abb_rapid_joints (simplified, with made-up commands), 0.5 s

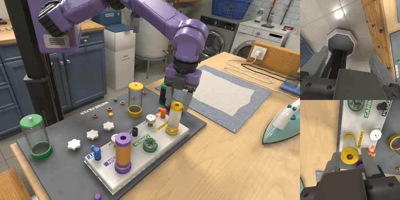R joints 124 21 -56 59 63 -88 92, 468 -654 161, 0 0 -100, -79 61 0, 49. L joints 126 5 77 87 95 101 -136, 417 -75 247, 0 0 -100, 0 -100 0, 94. Torso joints 750. Base. Camera 244 -1114 509, 23 79 -56, 97 -22 8
T_ROB_R: MoveAbsJ [123.7,20.7,-56.3,59.0,63.1,-88.4,91.6], v10, fine, tool0;
T_ROB_R: g_MoveTo 49.0;
T_ROB_L: MoveAbsJ [126.2,5.1,76.6,86.6,95.4,101.5,-136.2], v10, fine, tool0;
T_ROB_L: g_MoveTo 94.0;
Set_torso [750.0];
Set_base [0.0,0.0,0.0];

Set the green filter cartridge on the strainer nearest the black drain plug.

T_ROB_R: MoveAbsJ [132.0,3.5,-54.8,76.7,62.8,-86.5,76.8], v200, fine, tool0;
T_ROB_R: g_MoveTo 54.0;
T_ROB_L: MoveAbsJ [126.3,5.1,76.6,86.6,95.4,101.5,-136.2], v10, fine, tool0;
